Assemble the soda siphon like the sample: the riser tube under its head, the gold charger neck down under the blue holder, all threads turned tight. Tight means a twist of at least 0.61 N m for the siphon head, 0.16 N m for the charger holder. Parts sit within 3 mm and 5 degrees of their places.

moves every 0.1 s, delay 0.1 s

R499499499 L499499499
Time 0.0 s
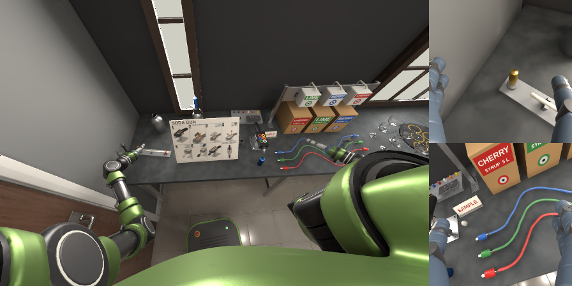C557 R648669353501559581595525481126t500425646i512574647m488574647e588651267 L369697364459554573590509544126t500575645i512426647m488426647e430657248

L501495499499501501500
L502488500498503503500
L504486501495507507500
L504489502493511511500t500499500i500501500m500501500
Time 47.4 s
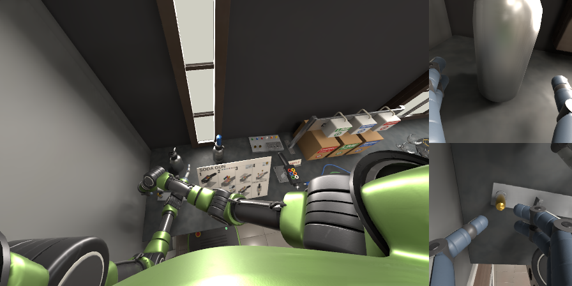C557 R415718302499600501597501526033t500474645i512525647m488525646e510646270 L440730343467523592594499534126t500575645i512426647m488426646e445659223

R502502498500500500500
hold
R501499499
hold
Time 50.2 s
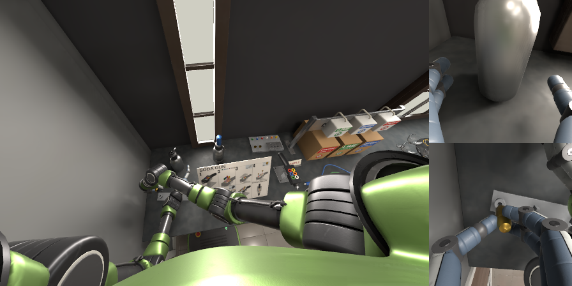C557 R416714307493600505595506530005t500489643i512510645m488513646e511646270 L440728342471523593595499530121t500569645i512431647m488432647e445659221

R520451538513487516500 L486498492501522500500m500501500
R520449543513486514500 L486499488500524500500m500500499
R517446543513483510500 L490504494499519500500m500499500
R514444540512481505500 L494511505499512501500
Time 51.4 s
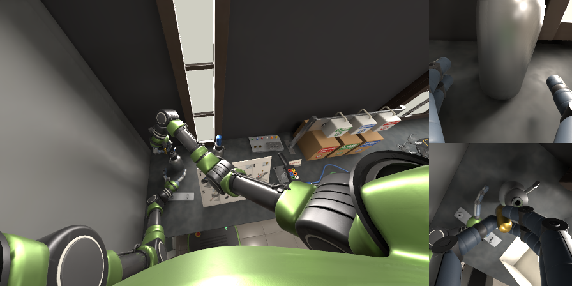C557 R433672349491599508566500575005t500489643i512510645m488513646e509635294 L435731341501523597600500499120t500569645i512432647m488432647e445659230

R508503513495496490500
hold
Rt500522488m500477488
hold
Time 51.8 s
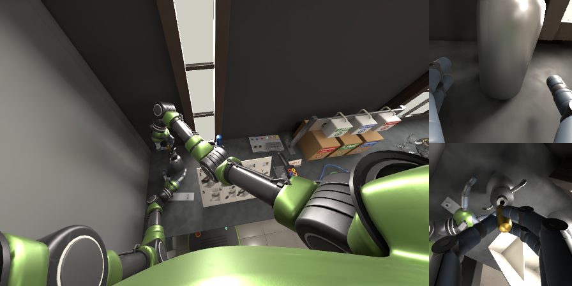C557 R435673354502600502563497578005t500489643i512510645m488513646e504625302 L435731341500523597600500500120t500569645i512432647m488432647e445659230

hold
hold
R501500499
R501500499501500500500
R501505498503500498500
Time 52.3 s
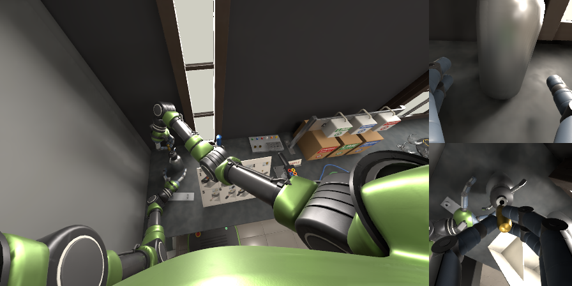C557 R435673354502600502563497578005t500489643i512510645m488513646e504625303 L435731341500523597600500500120t500569645i512432647m488432647e445659230

R502510497505500497500
R502513497505500497500
R502512498503500498500
R501510499
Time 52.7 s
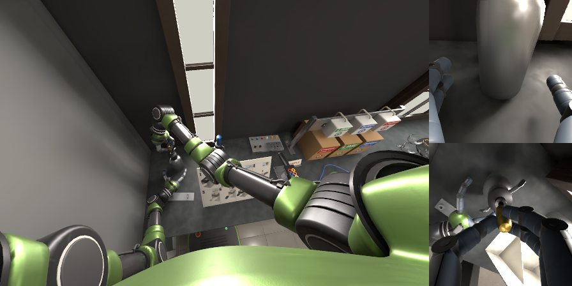C557 R435676353505600507562492578005t500489643i512510645m488513646e504626301 L435731341500523597600500500120t500569645i512432647m488432647e445659230

R501510500
R501510500
R502509499
R502506499
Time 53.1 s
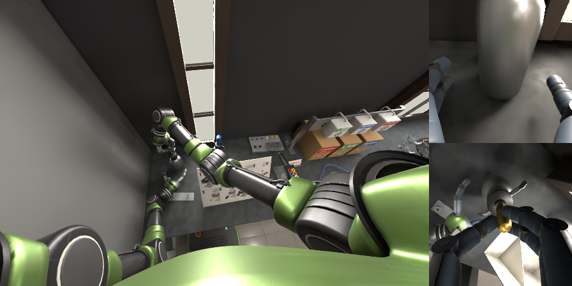C557 R435680354506600507562491578005t500489643i512510645m488513646e503626301 L435731341500523597600500500120t500569645i512432647m488432647e445659230

hold
hold
hold
R501501499500502500500t500512495i500489496m500486495
R501501499500504500500t500501500i500499500m500499500
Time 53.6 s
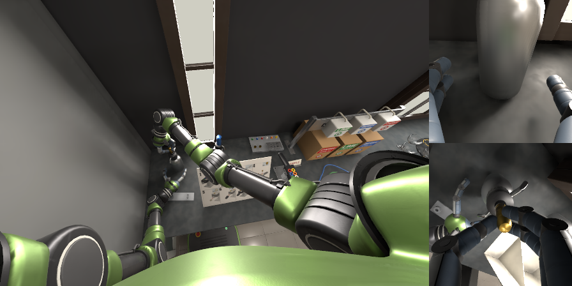C557 R435681354505600507562491578005t500489643i512510645m488513646e503626301 L435731341500523597600500500120t500569645i512432647m488432647e445659230

R501501499500504500500t500499500i500501500m500501500
R502501498t500498500i500503500m500502500
Rt500497500i500503500m500503500
Rt500492500i500509500m500507500
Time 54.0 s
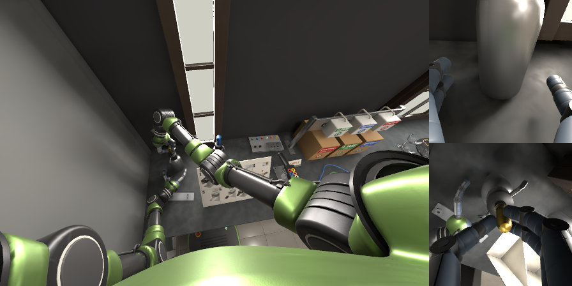C557 R435681354506600507565491575009t500487644i512512646m488515646e503626301 L435731341500523597600500500120t500569645i512432647m488432647e445659230

Rt500486501i500514501m500512500
R501497499t500489501i500512501m500509500
R502490499t500493501i500507501
R503481499
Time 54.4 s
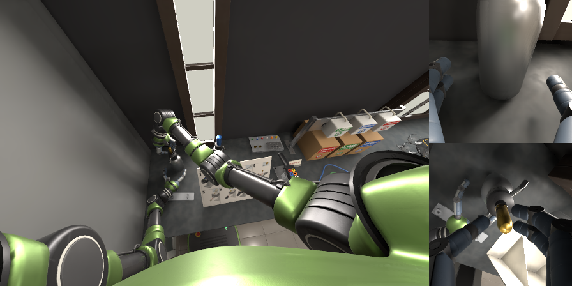C557 R435681353506600507565491575031t500476645i512524646m488525646e504627300 L435731341500523597600500500120t500569645i512432647m488432647e445659230

R511474500
R521471501501500501500
R533473501506500504500
R540477500512500507500t500495500i500504500m500504500
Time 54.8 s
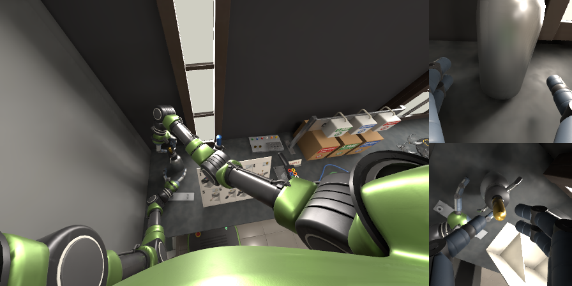C557 R438674354506600507565491575035t500473645i512526647m488526646e505628300 L435731341500523597600500500120t500569645i512432647m488432647e445659230

R546483499518499508500t500492500i500507500m500507500
R549485499521498508500
R553487499523498506500
R557488500524497504500
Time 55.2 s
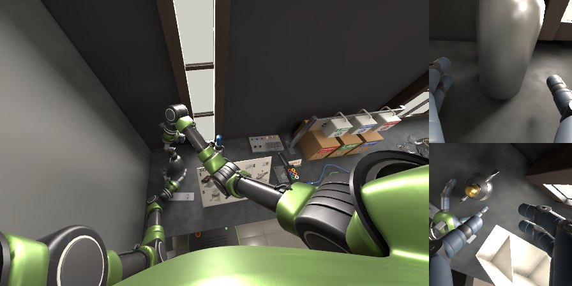C557 R451668354497597524566484574047t500467645i512531647m488531646e517641292 L435731341501523597600500499120t500569645i512432647m488432647e445659230

R562489500524496502500
R566489501524495500500
R570489501523495498500
R572490501522494496500
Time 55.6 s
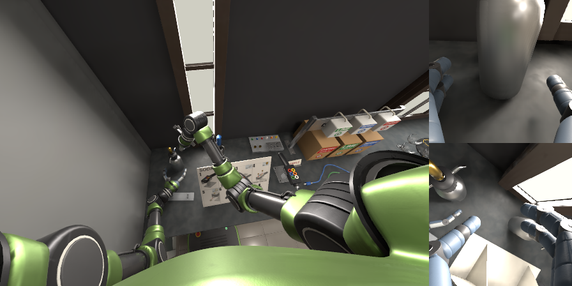C557 R470664355492587549564467570050t500466645i512533647m488533646e531651280 L435731341501523597600500499120t500569645i512432647m488432647e445659230

R573491500521494495500
R573492499520493493500
R573492498519493492500
R573492497518493490500
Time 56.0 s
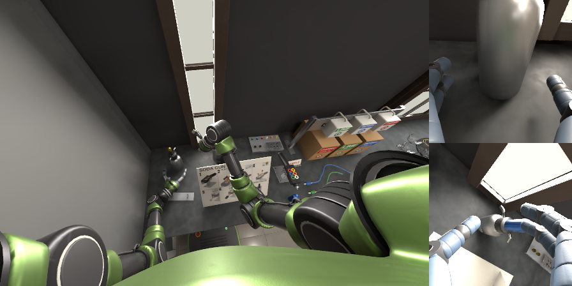C557 R493661356491573568557448564050t500466645i512533647m488533646e543657266 L435731341501523597600500499120t500569645i512432647m488432647e444659230

R573492496517493489500
R573493495516492488500
R573493494515492488500
R573494492514492487500
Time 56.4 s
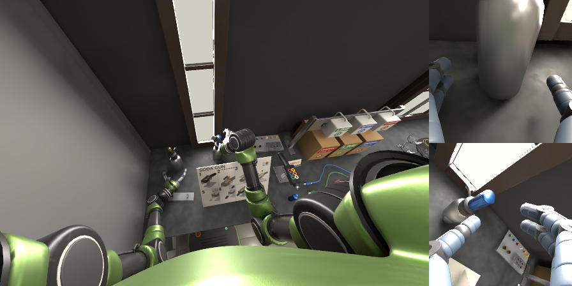C557 R517658356492559580545430556050t500466645i512533647m488533646e552659252 L435731342501523597600500499120t500569645i512432647m488432647e444659231

R572493491513492486500
R572493491512491486500
R572494491511491485500
R569495491509492486500
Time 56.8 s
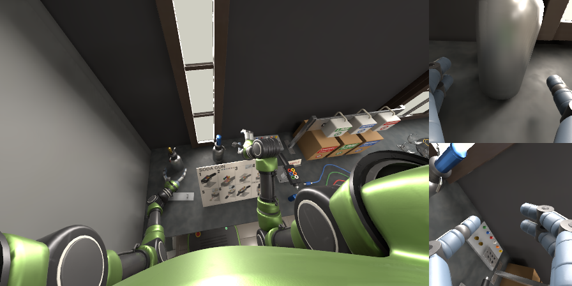C557 R541655353491548587528417548050t500466645i512533647m488533646e553659239 L435731342501523597600500499120t500569645i512432647m488432647e444659231

R549496492506494489500
R527497495
R509499498
hold
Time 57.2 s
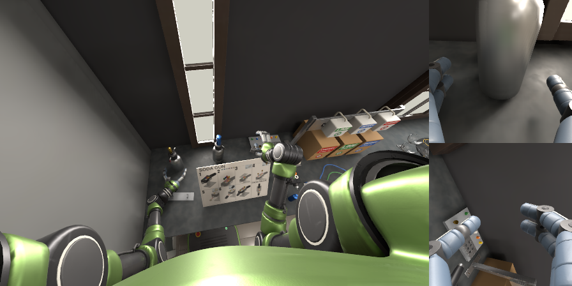C557 R558654351489542590513411543050t500466645i512533647m488533646e549658236 L435731342500523597600500499120t500569645i512432647m488432647e444659231

hold
hold
R523498496503498495500
R547496492505494491500
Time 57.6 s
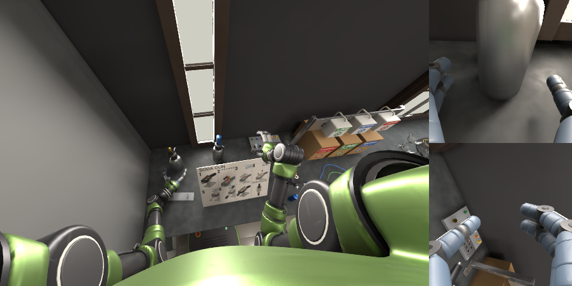C557 R559654351490542590512411543050t500466645i512533647m488533646e549658236 L435731342500523597600500500120t500569645i512432647m488432647e444659231

R566495488506492487500
R572495486505490485500
R572497485504490483500
R572498484504489482500
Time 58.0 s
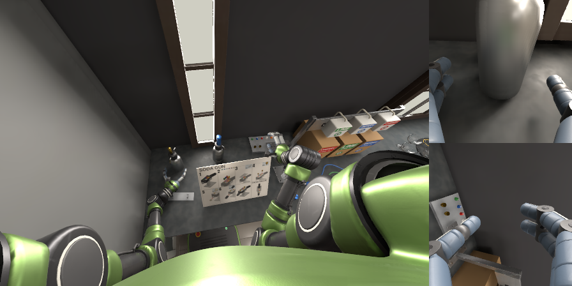C557 R576653348487538591498408539050t500466645i512533647m488533646e547658239 L435731342500523597600500499120t500569645i512432647m488432647e444659231

R571501482503489481500
R569503481502488480500
R565507479501488479500
R559510478500487479500
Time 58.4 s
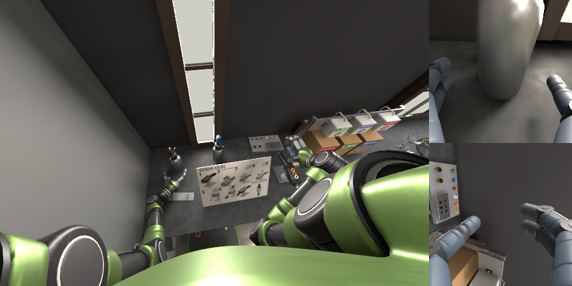C557 R599653343483538591475409533050t500466645i512533647m488533646e550659247 L435731342501523597600500499120t500569645i512432647m488432647e444659231

R553514477499487479500
R547517476497487480500
R540521475496487480500
R533524474495487480500
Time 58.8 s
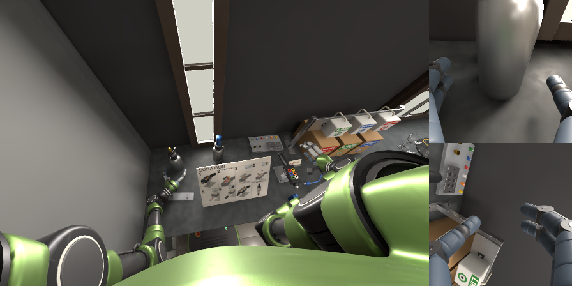C557 R617657336479543588450418528050t500466645i512533647m488533646e555659252 L435731342500523597600500499120t500569645i512432647m488432647e444659231

R526527473494487480500
R521529473493486480500
R515532472492486481500
R510535472492486482500
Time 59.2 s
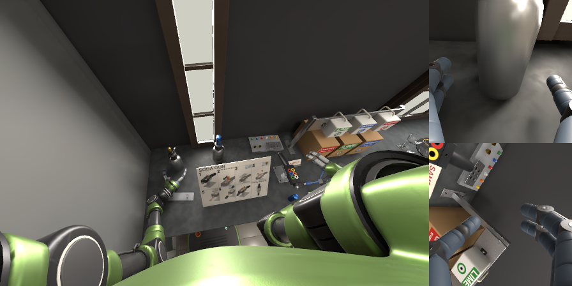C557 R627666327476554581429433523050t500466645i512533647m488533646e556659252 L435731342500523597600500500120t500569645i512432647m488432647e444659231

R504538471491486482500
R500539471490486482500
R497540471489486482500
R495540472489486483500
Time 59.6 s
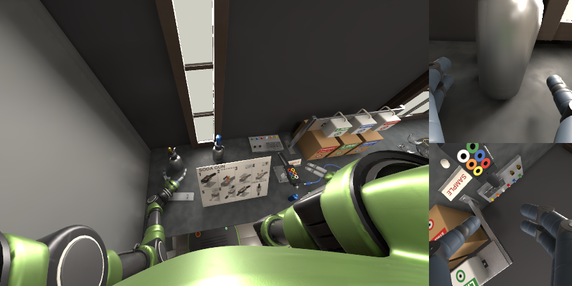C557 R629678318476566571414451516050t500466645i512533647m488533646e552659249 L435731342500523597600500500120t500569645i512432647m488432647e444659231

R494539474488486484500
R494537476488486485500
R495534478487486485500
R495533479487485485500
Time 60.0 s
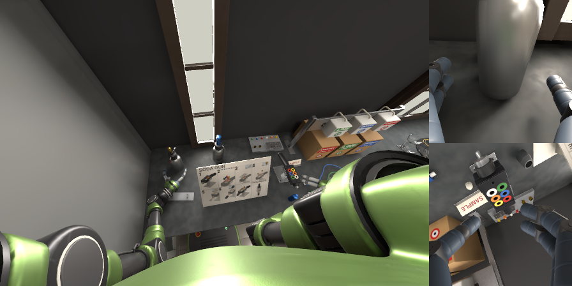C557 R628692309479579558405470507050t500466645i512533647m488533646e545659247 L435731342500523597600500500120t500569645i512432647m488432647e444659231

R496530481486485485500
R495528483486485486500
R496526485485486487500
R496525487485486487500
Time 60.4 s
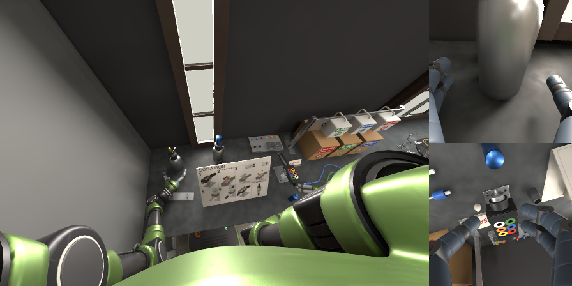C557 R627702303484590541401486493050t500466645i512533647m488533646e539658244 L435731342500523597600500500120t500569645i512432647m488432647e444659231

R496527487485486488500
R496529487486486488500
R496532487490490492500
R497530489494494495500
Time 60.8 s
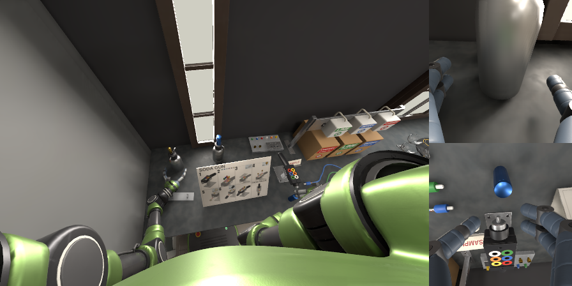C557 R625712298492597523402497479050t500466645i512533647m488533646e536657241 L435731342500523597600500500120t500569645i512432647m488432647e444659231

R498522492
hold
hold
hold
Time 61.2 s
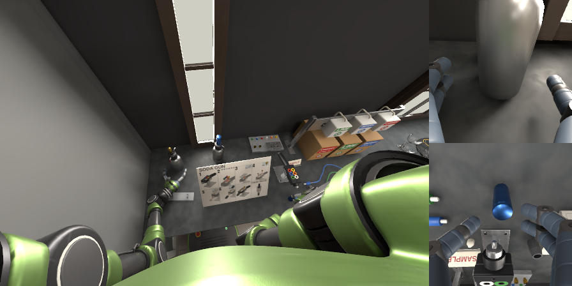C557 R625720296495598518403500474050t500466645i512533647m488533646e535657240 L435731342500523597600500500120t500569645i512432647m488432647e444659231

R500500499
hold
R500506500
R498518503501500500500
R498529504
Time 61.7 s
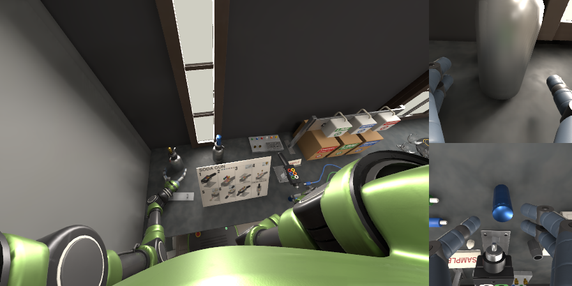C557 R625721296495598518403500474050t500466645i512533647m488533646e535657240 L435731342500523597600500500120t500569645i512432647m488432647e444659231

R498533503
R499529501t500508500i500491500m500492500
R500520500t500511500i500488500m500488500
R500511499t500511500i500488500m500488500
